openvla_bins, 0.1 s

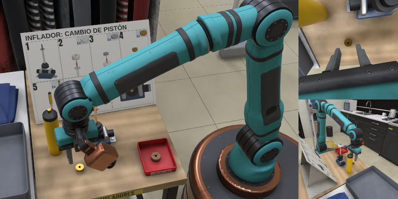R -205 167 1117, -7 73 68, 92 -22 32, 39. Camera 1742, 6 -73 -69

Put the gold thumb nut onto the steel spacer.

128 134 134 128 128 128 90
